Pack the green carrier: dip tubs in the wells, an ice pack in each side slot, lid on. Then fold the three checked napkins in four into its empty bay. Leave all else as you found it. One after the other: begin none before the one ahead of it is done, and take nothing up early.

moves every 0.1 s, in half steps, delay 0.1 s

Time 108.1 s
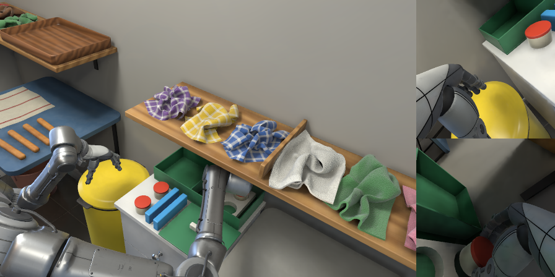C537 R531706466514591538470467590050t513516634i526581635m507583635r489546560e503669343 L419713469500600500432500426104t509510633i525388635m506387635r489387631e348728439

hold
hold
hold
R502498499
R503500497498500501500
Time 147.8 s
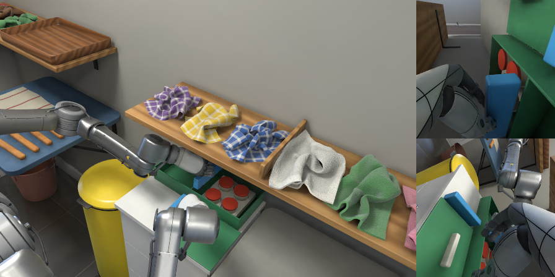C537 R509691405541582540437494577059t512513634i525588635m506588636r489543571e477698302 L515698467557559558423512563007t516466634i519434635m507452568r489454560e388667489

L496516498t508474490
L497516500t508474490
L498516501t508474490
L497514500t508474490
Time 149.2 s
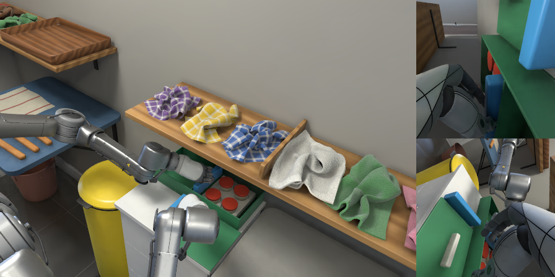C537 R509691405541582540437494577059t512513634i525588635m506588636r489543571e477698302 L515705467557559558423512563007t516466634i519434636m507452568r489454560e387672487

Lt500501500i499500500
Li500500499
Lt500501500i501500500
Li501500500
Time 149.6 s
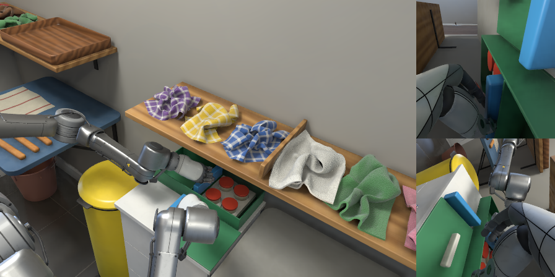C537 R509691405541582540437494577059t512513634i525588635m506588636r489543571e477698302 L515705467557559558423512563009t516468634i518432635m507452568r489454560e387672487

Lt499502500i499497500m500501503r500501503
Lt499503500i498496500m500501506r500502506
Lm500500506r500503507
Lm500500507r500502507
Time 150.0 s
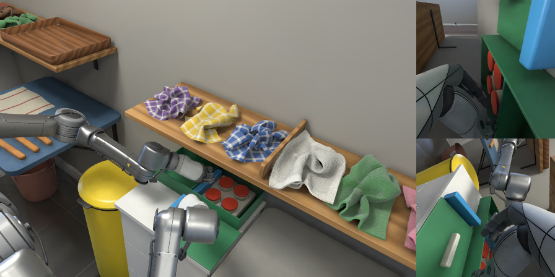C537 R509691405541582540437494577059t512513634i525588635m506588636r489543571e477698302 L515705467557559558423512563013t515470634i517429636m507453573r489456566e387672487

Lm500500506
Li499500500m500501504r500500503
Lm499500502
hold
Lm500500501r500500501
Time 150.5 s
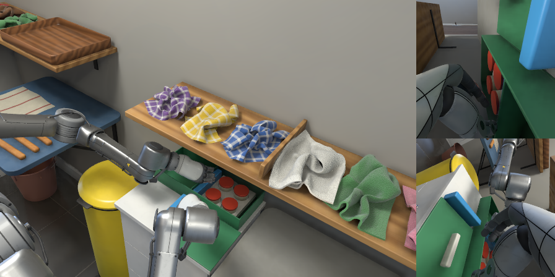C537 R509691405541582540437494577059t512513634i525588635m506588636r489543571e477698302 L515705467557559558423512563014t515470634i516428636m507453580r489457571e387672487

Rt500502500i500498500m500498500 L497496500m500500501
Rt501505500i500495500m500495500 L493486498
Rm500495500 L488474495
Rt501504500i500495500m501495500 L470464486498498501500
Rt501504500i500495500m501495500 L450460476495494504500
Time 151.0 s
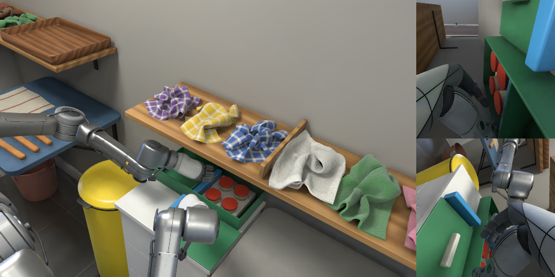C537 R509691405541582540437494577049t513518634i525583635m507583636r489543571e477698302 L512701465556559558423512563014t515470634i516428636m507453580r489457571e386670489

Rt501504500m500496500 L433466469494490505500
Rt500500499i501500500m500499500 L427476467492486506500e481494518
Rt500505499i500498500m500497499r500500499 L424482464491486508500e483498514
Rt500501500i500499500m500499500r500500501 L425484465491486508500e485498513
